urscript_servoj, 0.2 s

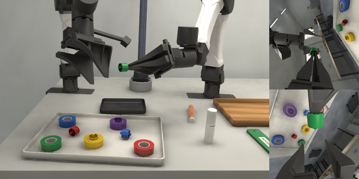R joints 25 11 85 52 97 69, 449 -96 976, 52 12 -85, 59 67 45, 67. L joints 32 3 141 -57 67 58, 384 -20 990, 57 -82 4, 46 28 -84, 4. Camera 1082 34 1152, -95 -5 -31, -6 100 2
servoj([0.4340, 0.1970, 1.4877, 0.9040, 1.6852, 1.1995]) # right
rq_move(28) # right
servoj([0.5539, 0.0604, 2.4584, -0.9882, 1.1671, 1.0189]) # left
rq_move(240) # left

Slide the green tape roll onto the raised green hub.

servoj([0.3600, 0.2975, 1.4342, 0.9195, 1.6986, 0.9818]) # right
servoj([0.4868, 0.0731, 2.4404, -0.9985, 0.9673, 0.9572]) # left
rq_move(254) # left
